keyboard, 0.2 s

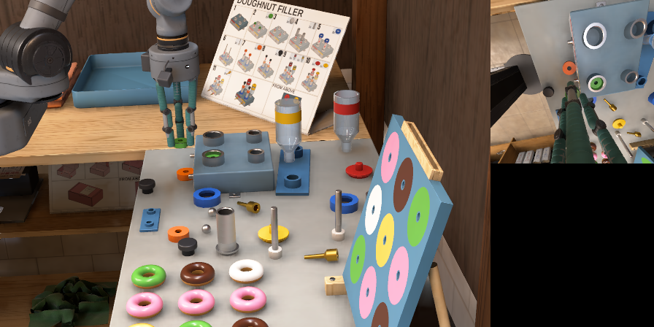R -167 654 1604, 0 100 0, 82 0 57, 31. Camera 764, -2 41 91, 100 4 0

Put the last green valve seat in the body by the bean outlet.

> d14 r2 w23 q8 x6
